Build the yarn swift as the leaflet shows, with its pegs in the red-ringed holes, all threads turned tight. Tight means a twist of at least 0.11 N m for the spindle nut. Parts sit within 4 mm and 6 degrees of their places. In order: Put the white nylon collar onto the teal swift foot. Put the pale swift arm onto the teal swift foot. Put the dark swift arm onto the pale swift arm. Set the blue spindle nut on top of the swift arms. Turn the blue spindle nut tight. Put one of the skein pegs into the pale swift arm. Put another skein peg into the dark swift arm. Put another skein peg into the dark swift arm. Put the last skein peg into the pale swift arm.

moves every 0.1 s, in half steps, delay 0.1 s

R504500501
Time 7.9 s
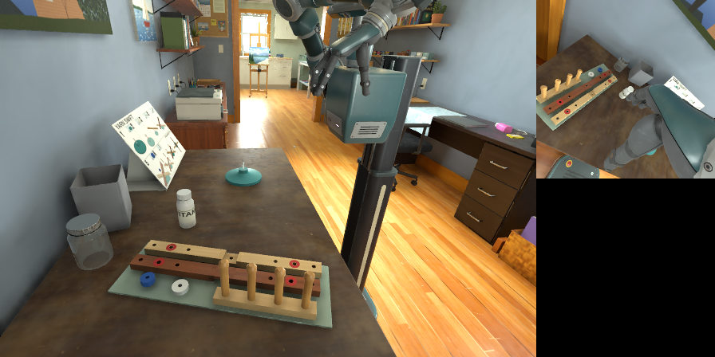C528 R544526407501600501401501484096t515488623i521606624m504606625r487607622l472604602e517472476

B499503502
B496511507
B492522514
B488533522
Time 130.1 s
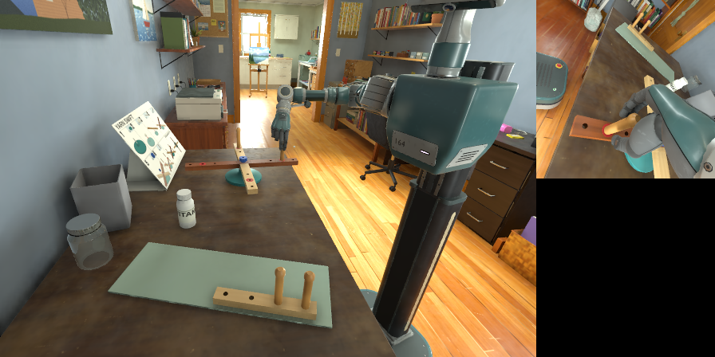C528 R518600517497600497490497401033t516520625i521567625m506567625r490543556l478542551e599550539

Ri500504500m498504500
Ri500504500m499504500
Ri500503500m500504500
R501496498
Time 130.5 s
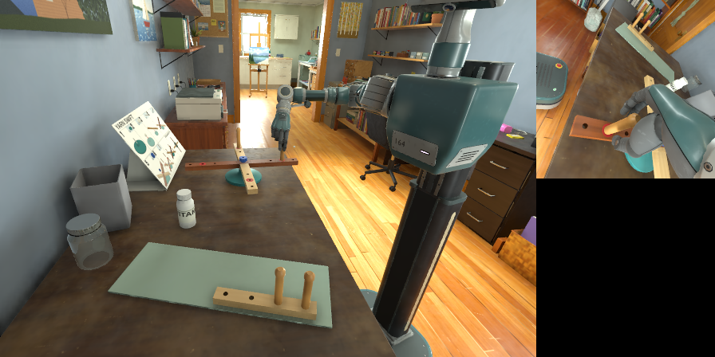C528 R518600517497600497490497401037t515520625i521572625m504572625r490543556l478542551e599550539

R501478498m500501500
R501458498e500502500
R501446496
R499444496
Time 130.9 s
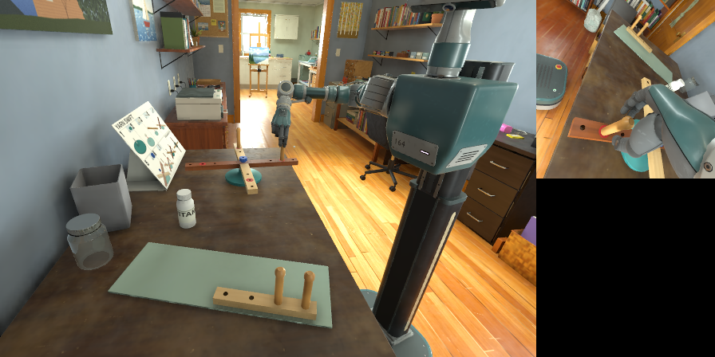C528 R518594517497600497490497401039t515520625i521574625m504574625r490543556l478542551e600549539

R498448491
R493454480
R484466450500502500500
R476478421
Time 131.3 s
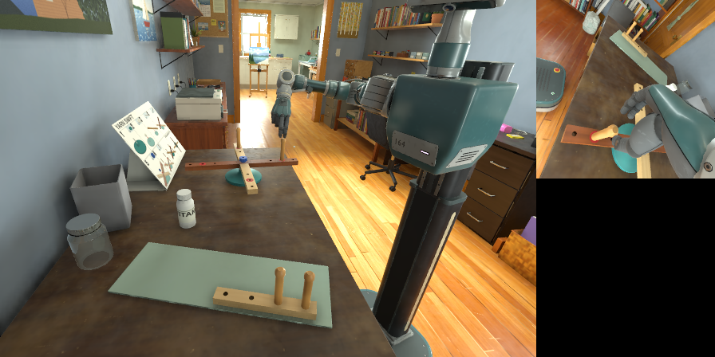C528 R517584514497600497490497401039t515520625i521574625m504574625r490543556l478542551e598548539

R471490401500504500500
R471496393e458498503
R472500389498504499500
R474502389498506499500
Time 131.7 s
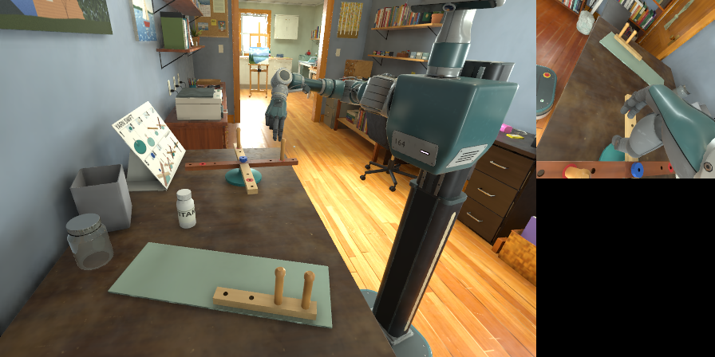C528 R512582494498600497487497401039t515520625i521574625m504574625r490543556l478542551e591546540

R476504388498506499500
R478504389498506501500
R481506387499506502500
R484508388499506502500e425488488
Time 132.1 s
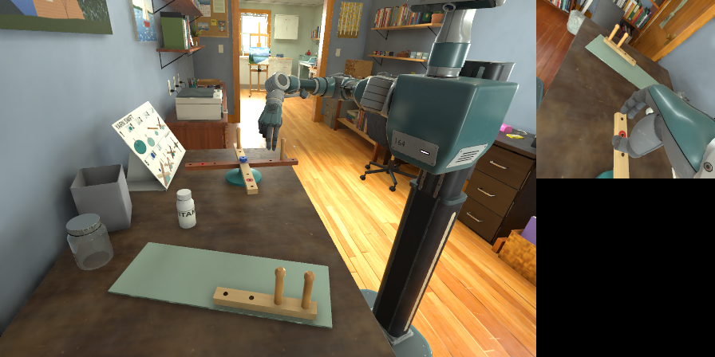C528 R507583470498600497483496402039t515520625i521574625m504574625r490543556l478542551e579542540

R487508387498506499500
R487508387498506501500
R489510385498506501500
R493510386498506501500
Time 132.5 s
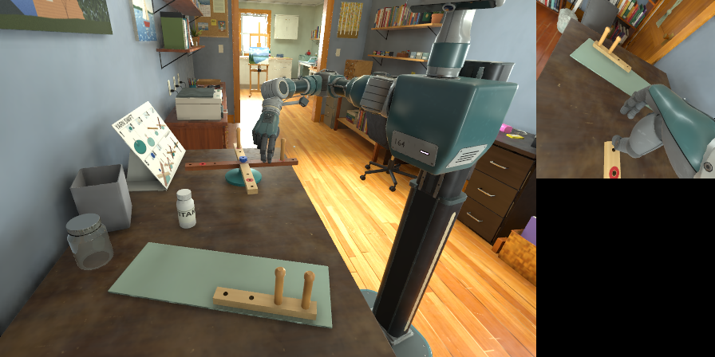C528 R504585446498600496479496402039t515520625i521574625m504574625r490543556l478542551e560538537

R495510387498506499500
R497510387500506500500
R500510386499506502500
R503510387498506501500e411482424
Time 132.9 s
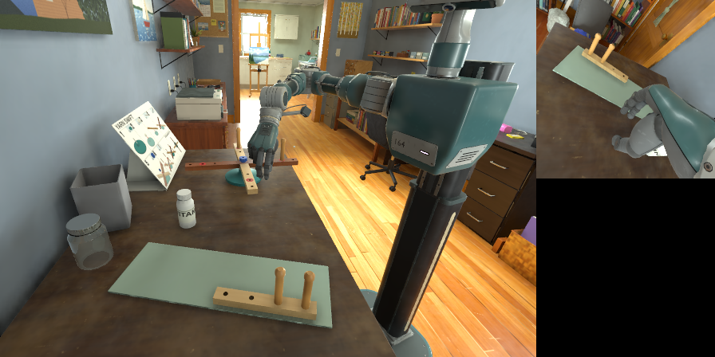C528 R502587425499600496475496403039t515520625i521574625m504574625r490543556l478542551e539534526

R507508388498506501500e415482415
R507508388498506501500e422486413
R510510387498506499500
R512512387498506499500
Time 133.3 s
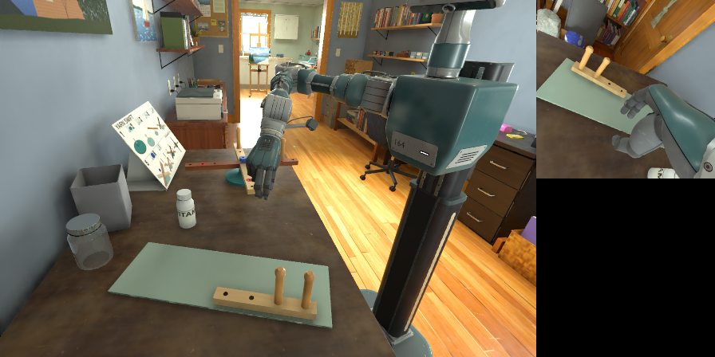C528 R503589398499600495471495404039t515520625i521574625m504574625r490543556l478542551e520530508

R516512388498506499500
R517512391499506502500
R519510391499504502500e461508390
R521512392498504501500e471506391
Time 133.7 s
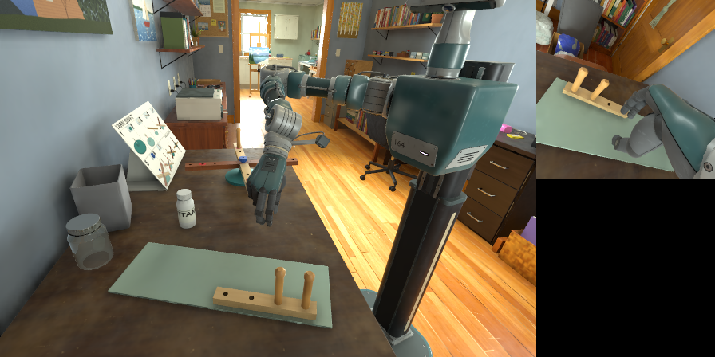C528 R506592374499600495467495406039t515520625i521574625m504574625r490543556l478542551e507531485

R520514394498504499500e480510391
R520516402500504500500e486518397
R519514422e495516420
R516516448498502501500e498516448
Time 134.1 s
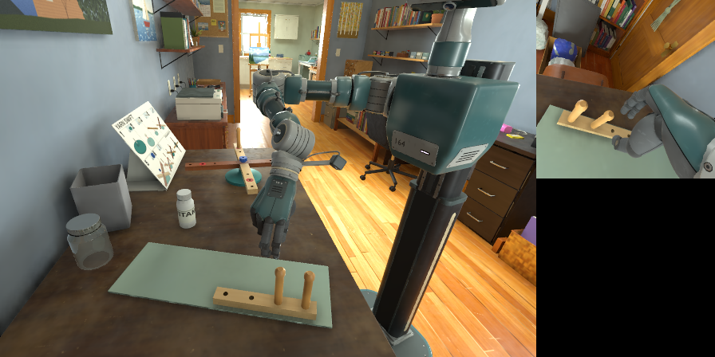C528 R509595355499600495465495407039t515520625i521574625m504574625r490543556l478542551e502533461

R509508475
R504500493
hold
hold
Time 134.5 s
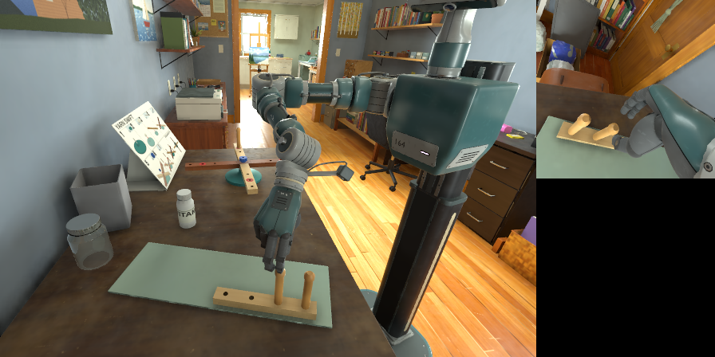C528 R511597348499600494464494407039t515520625i521574625m504574625r490543556l478542551e502535454

hold
hold
hold
R504500501
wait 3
R504522499
R506546500502500501500
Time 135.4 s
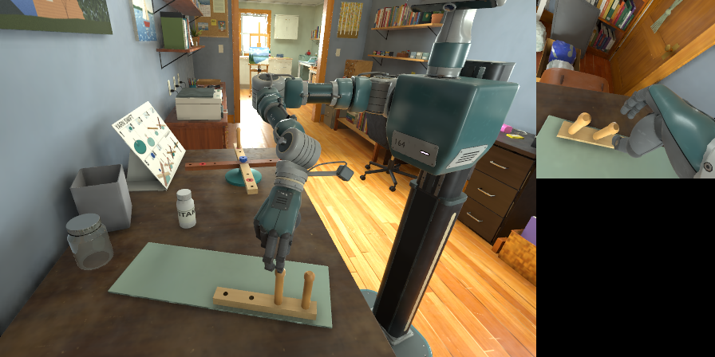C528 R511597348499600494464494407039t515520625i521574625m504574625r490543556l478542551e502535454

R506560500
R504558499
R504550499e502530499
R502536501e502516494
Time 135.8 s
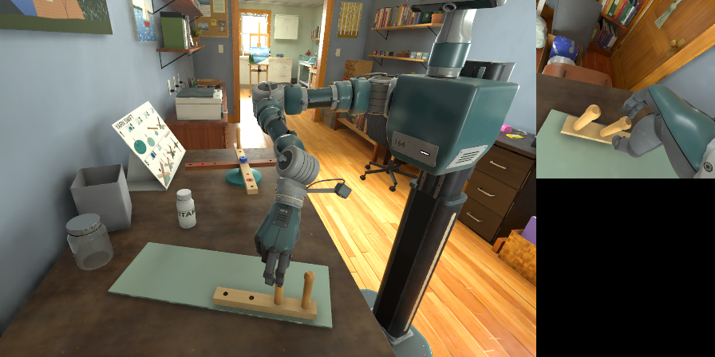C528 R512607348499600495464495407039t515520625i521574625m504574625r490543556l478542551e502543453

R502518499
R502504499
hold
hold
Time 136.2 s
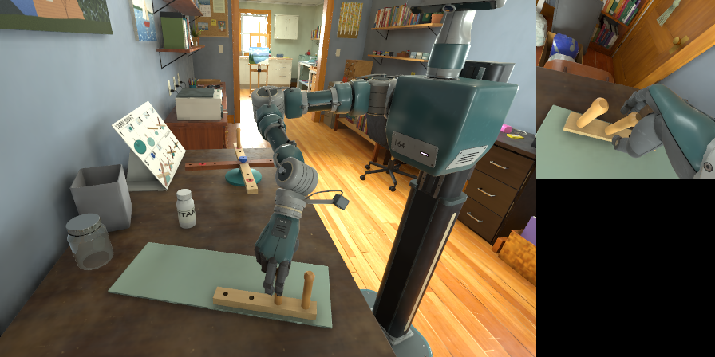C528 R512613348499600494464494407039t515520625i521574625m504574625r490543556l478542551e502545452

Rt500503500i502498500m502498500r500497510l501497509
Rt500509500i502492500m502492500
Rt500512500i502489500m502489500
Rt500512500i501488500m501488500
Rt500502499i500499499m500499499
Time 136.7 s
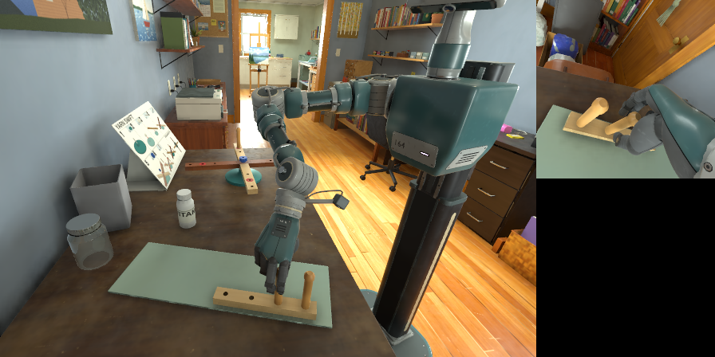C528 R512613348499600494464494407029t515525625i523569625m506569625r490540565l479539558e502545452

Rt500507498i500496499m500497499r500500499l500501499
Rt500499500i500498500m500499500r501500500l500501500
Rt500505499i500496500m500496500r500500499
Rt501509498i499495499m500495499r500500497l500500498
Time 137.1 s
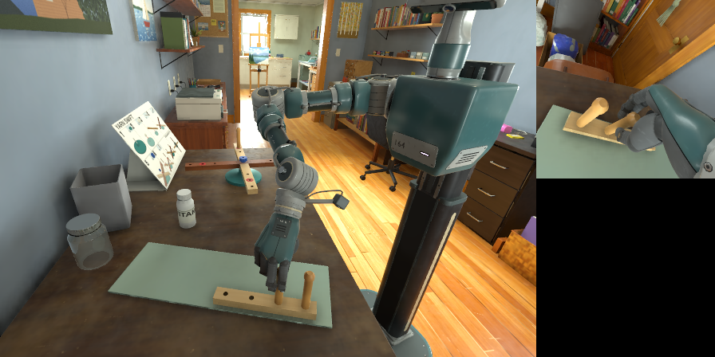C528 R512613348499600495464494407013t515534624i524561625m506562625r490540565l479539559e502545452

Rt501514495i499495498m500494497
Rt501513496r500500497l501500497
Ri499494498m499493497r500500497l501501498
Rl501501498
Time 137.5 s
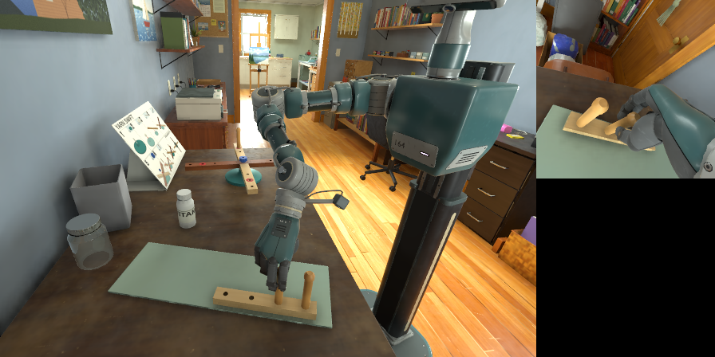C528 R512613348499600495464494407010t516535623i524560625m507561625r490540563l479539557e502545452

Rr500500497l500500498
Rl500500498
R502496499r500501497l500500498
R502480499
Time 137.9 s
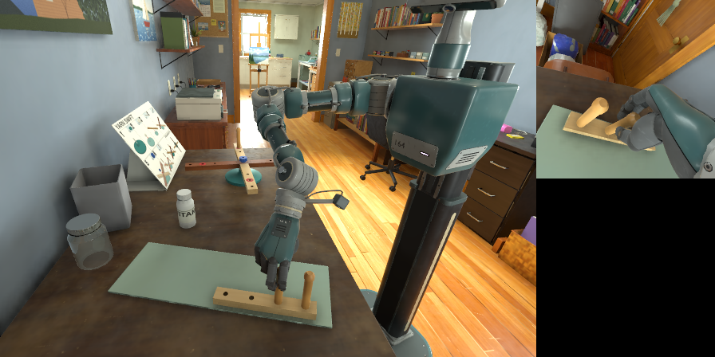C528 R512613348499600495464494407010t516535624i524559625m506561625r490540560l479540555e502545452

R501462502r500501498l500501498
R496460515
R487468532500502500500
R474476557500504500500r500501499l500501499
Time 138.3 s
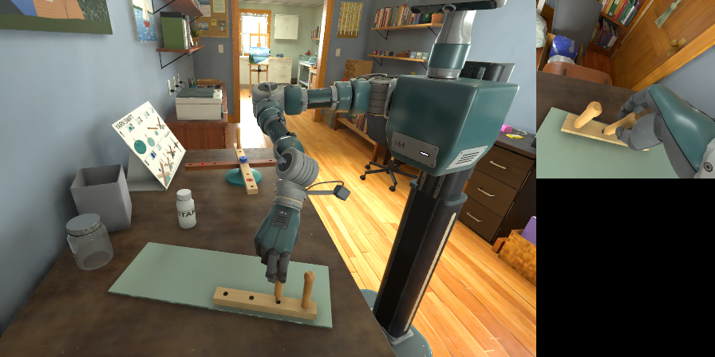C528 R511607349499600494464494407010t516535624i524559625m506561625r490541557l478541552e502541454

R462480579500506500500e505480580
R457484592500508500500e511476592
R456488594500508500500
R454488593500508500500
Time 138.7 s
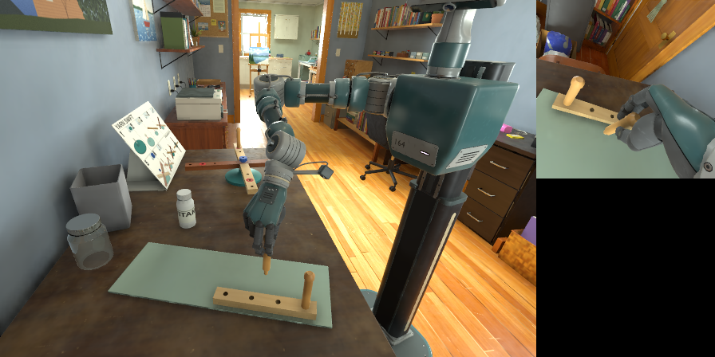C528 R503603365498600494460494409010t516535624i524559625m506561625r490542556l478542551e503537471

R454486593502508501500
R456488596502510501500
R456490596500510500500e540488583
R454490595500510500500t499512497r499501499e543486580
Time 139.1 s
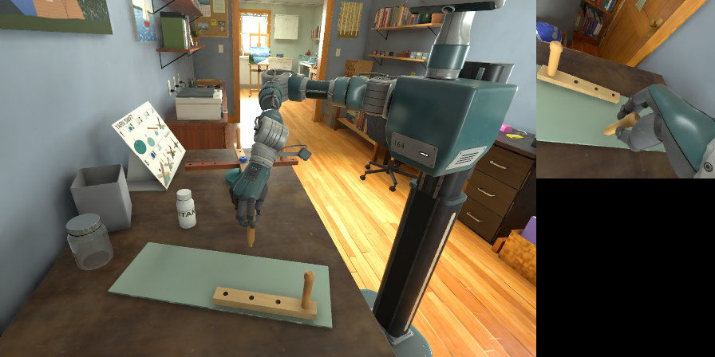C528 R493600385498600495454494411010t516535624i524559625m506561625r490542556l478542551e509535491

R454490595502510501500e546490576
R454490595502512501500e548498569
R454490595500512500500e548498561
R454490595500512500500
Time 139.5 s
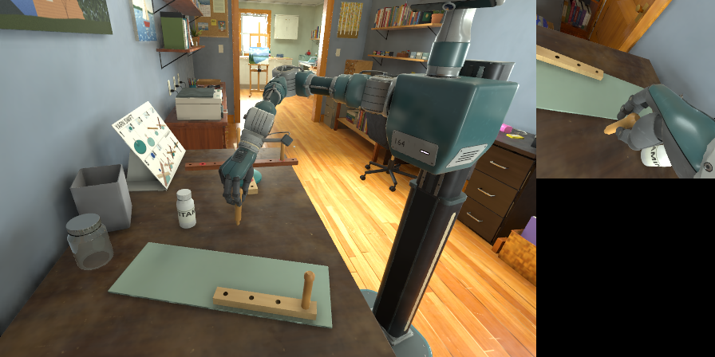C528 R483598406497600495447494415010t515535624i524559625m505561625r490543556l478542551e519533507

R456488596502512501500
R456490596502512501500
R454490593502510501500
R454492595500510500500
